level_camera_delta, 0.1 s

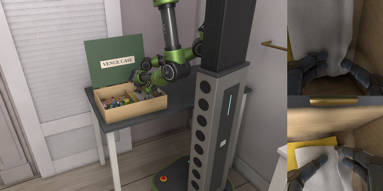R -33 679 1369, 13 91 39, 91 -26 32, 25, tips 0 -22 145, 12 20 146, -12 20 146. L 43 679 1209, 20 97 14, 89 -24 38, 26, tips 0 22 145, 12 -21 146, -12 -21 146. Base. Camera 715, -2 46 89, 100 4 0

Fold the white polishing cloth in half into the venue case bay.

R496500499498499502519t500490500i500509500m500510500 L495500498499500502519t500509500i500490500m500490500 B500500500
